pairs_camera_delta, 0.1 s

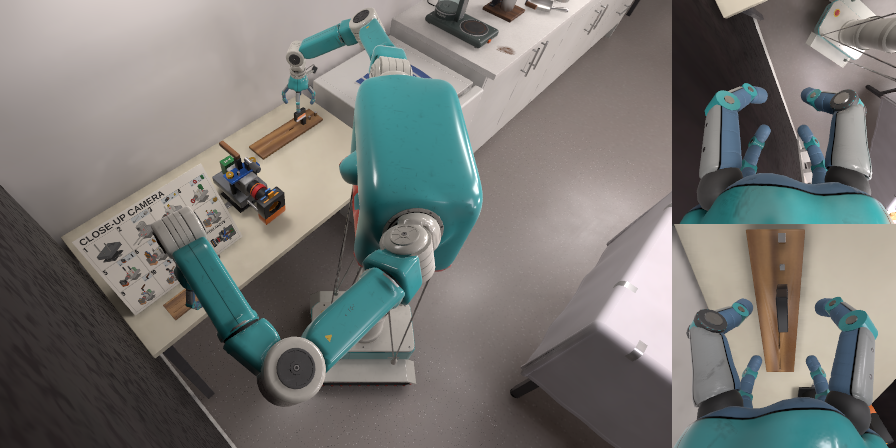R -149 -493 1673, -4 55 83, 1 83 -55, 87, tips 0 -50 123, 50 0 124, 0 50 123, -50 0 123. L -267 133 865, -4 56 83, 28 -79 55, 53, tips 0 33 123, 33 0 123, 0 -33 123, -33 0 123. Base. Camera 2064, 4 -56 -83

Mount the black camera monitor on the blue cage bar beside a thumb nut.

R: position x=-1 y=+5 z=+15 rotation rx=+0.7 ry=-0.3 rz=-0.7 grip=+1 thumb thumb_x=+0 thumb_y=+0 thumb_z=+0 index index_x=+0 index_y=+0 index_z=+0 middle middle_x=+0 middle_y=+0 middle_z=+0 ring ring_x=+0 ring_y=+0 ring_z=+0 | L: position x=+0 y=+1 z=+0 grip=-1 thumb thumb_x=+0 thumb_y=+0 thumb_z=+0 index index_x=+0 index_y=+0 index_z=+0 middle middle_x=+0 middle_y=+0 middle_z=+0 ring ring_x=+0 ring_y=+0 ring_z=+0 | base forward=+0 left=+0 turn_left=+0.0
